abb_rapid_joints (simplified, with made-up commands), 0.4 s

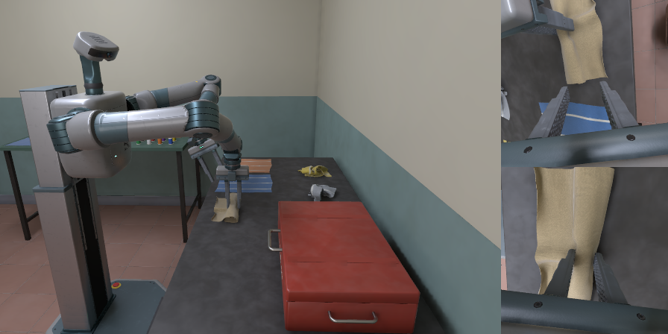R joints 99 7 -119 96 -84 62 -5, 560 30 26, 0 0 -100, 100 0 0, 32. L joints 106 39 -120 144 -127 72 22, 483 157 107, 43 -8 -90, -90 0 -43, 53. Torso joints 657. Base. Camera 685 -1274 625, -4 95 -31, 100 4 -1
T_ROB_R: MoveAbsJ [98.8,7.2,-118.6,95.9,-83.7,62.1,-5.0], v10, fine, tool0;
T_ROB_R: g_MoveTo 32.1;
T_ROB_L: MoveAbsJ [105.7,38.9,-120.4,144.5,-127.0,72.1,22.4], v10, fine, tool0;
T_ROB_L: g_MoveTo 52.7;
Set_torso [656.9];
Set_base [0.0,0.0,0.0];

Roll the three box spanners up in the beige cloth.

T_ROB_R: MoveAbsJ [98.8,7.2,-118.6,95.9,-83.7,62.1,-4.9], v10, fine, tool0;
T_ROB_R: g_MoveTo 31.4;
T_ROB_L: MoveAbsJ [105.7,39.1,-120.4,144.6,-127.6,72.2,22.4], v10, fine, tool0;
Set_base [0.0,0.1,0.0];
